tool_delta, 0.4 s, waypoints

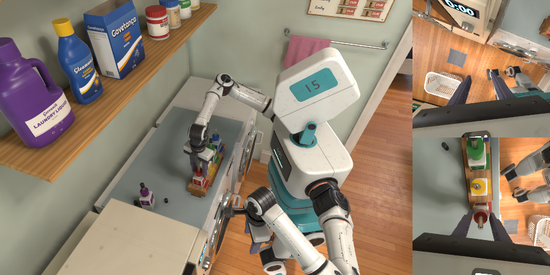R -47 979 748, 0 100 0, 84 0 -55, 50. L 141 882 376, 0 100 0, -14 0 99, 60. Base. Camera 1121, -1 71 71, 100 1 0

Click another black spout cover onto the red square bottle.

R500500486499500500500 L499499500 B500500500
